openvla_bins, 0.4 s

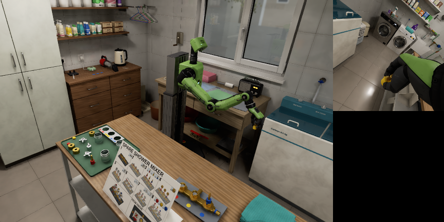R 630 101 1532, -4 88 47, 70 36 -62, 16, tips 15 30 124, 24 61 126, 6 63 125, -10 43 55. Base. Camera 1775, 3 -88 -47

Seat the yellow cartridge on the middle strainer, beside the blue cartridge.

128 128 128 128 128 128 5 129 128 129 128 128 128 128 128 128 128 128 128 229 122 101
